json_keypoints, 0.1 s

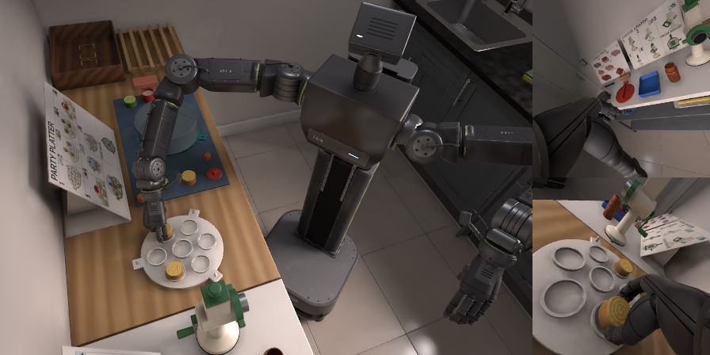R 537 -337 46, 0 0 -100, 74 67 0, 41, tips 13 12 104, 20 66 105, 5 66 105, -8 34 48, -18 34 44. L 417 401 311, 0 0 -100, -100 0 0, 81, tips 13 10 103, 18 -89 104, 3 -90 105, -11 -90 102, -24 -88 86. Base. Camera 919 171 1062, -56 -28 -78, -52 85 8
{"right": {"points": [538.0, -337.0, 165.8, 515.0, -357.7, 46.0, 560.0, -316.6, 45.7], "thumb": [12.5, 12.4, 104.4], "index": [19.9, 66.0, 105.1], "middle": [5.4, 65.9, 105.0], "ring": [-8.3, 34.4, 48.0], "little": [-18.1, 33.8, 43.5]}, "left": {"points": [417.7, 400.8, 431.5, 367.2, 400.7, 311.6, 467.8, 400.7, 311.4], "thumb": [12.6, 10.4, 103.3], "index": [17.8, -89.0, 104.3], "middle": [3.3, -89.5, 105.2], "ring": [-10.6, -90.1, 102.1], "little": [-23.7, -87.9, 85.7]}, "base": [0.0, 0.0, 0.000]}

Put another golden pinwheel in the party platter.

{"right": {"points": [537.2, -338.5, 158.1, 519.8, -354.3, 38.2, 553.9, -323.1, 38.0], "thumb": [13.5, 22.4, 103.4], "index": [19.9, 61.1, 105.1], "middle": [5.4, 60.9, 104.0], "ring": [-8.3, 35.3, 47.0], "little": [-18.1, 34.8, 43.5]}, "left": {"points": [417.6, 400.6, 431.5, 367.1, 400.5, 311.6, 467.7, 400.5, 311.5]}, "base": [0.0, 0.2, 0.000]}
